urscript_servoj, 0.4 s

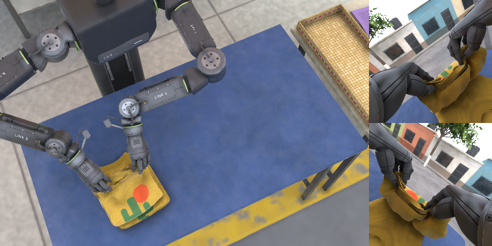R joints 62 85 -80 128 37 -31 62, 479 -266 940, 25 24 -94, 94 18 30, 0, tips 6 46 100, 19 42 105, 4 65 104, -11 55 102, -24 50 92. L joints 82 3 -99 103 23 -78 103, 480 -163 940, 26 -24 -94, -94 18 -30, 5, tips 12 -38 104, 20 -50 108, 4 -61 103, -10 -49 103, -23 -49 92. Torso joints 708. Base. Camera 1015 -227 2268, -40 19 -90, 51 86 -4
servoj([1.0875, 1.4790, -1.4038, 2.2331, 0.6419, -0.5358, 1.0813]) # right
rq_move(255) # right
set_thumb([0.006, 0.046, 0.100]) # right
set_index([0.019, 0.042, 0.105]) # right
set_middle([0.004, 0.065, 0.104]) # right
set_ring([-0.011, 0.055, 0.102]) # right
set_little([-0.024, 0.050, 0.092]) # right
servoj([1.4268, 0.0517, -1.7359, 1.7985, 0.4067, -1.3562, 1.8015]) # left
rq_move(238) # left
set_thumb([0.012, -0.038, 0.104]) # left
set_index([0.020, -0.050, 0.108]) # left
set_middle([0.004, -0.061, 0.103]) # left
set_ring([-0.010, -0.049, 0.103]) # left
set_little([-0.023, -0.049, 0.092]) # left
set_torso([0.708])
set_base([0.000, 0.000, 0.0000])

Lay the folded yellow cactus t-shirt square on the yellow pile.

servoj([1.0690, 1.4882, -1.4115, 2.2487, 0.6089, -0.5338, 1.1080]) # right
set_thumb([0.019, 0.075, 0.077]) # right
set_index([0.013, 0.015, 0.089]) # right
set_middle([0.004, 0.063, 0.104]) # right
set_ring([-0.010, 0.048, 0.100]) # right
set_little([-0.023, 0.050, 0.092]) # right
servoj([1.4102, 0.0516, -1.7497, 1.8144, 0.3854, -1.3684, 1.8165]) # left
rq_move(255) # left
set_thumb([0.020, -0.076, 0.075]) # left
set_index([0.014, -0.015, 0.090]) # left
set_middle([0.004, -0.060, 0.103]) # left
set_ring([-0.011, -0.048, 0.103]) # left
set_base([0.000, 0.000, -0.0001])
